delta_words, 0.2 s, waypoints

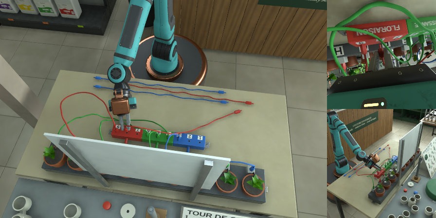R -179 950 441, 10 50 -86, 99 0 11, 15. Camera 1023, -2 87 48, 100 2 0

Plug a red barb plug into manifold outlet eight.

R right 1 down 6 near 1 close 15
